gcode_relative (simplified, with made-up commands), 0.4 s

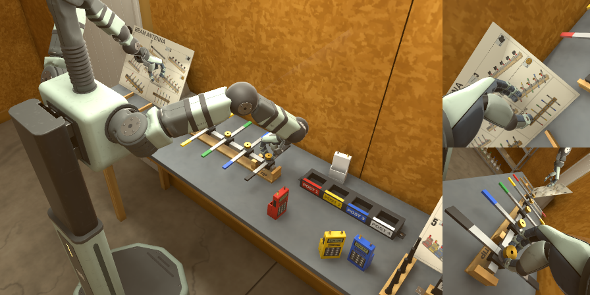R 497 -355 94, 1 1 -100, 10 99 1, 19, tips 12 22 104, 20 54 105, 5 53 105, -8 36 47. L 515 278 166, -1 0 -100, -100 -1 1, 37, tips 13 -14 104, 20 -64 106, 5 -64 105, -9 -34 56. Base. Camera -380 -960 1031, 55 53 -65, 68 -73 -2

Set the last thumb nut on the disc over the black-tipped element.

T1 G91 G1 X0.5 Y-2.1 Z0.5 A0.5 B0.3 C-47.8 S4.7
T2 G91 G1 X-0.1 Y0.4 Z-0.1 A0.0 B0.0 C0.0 S36.3
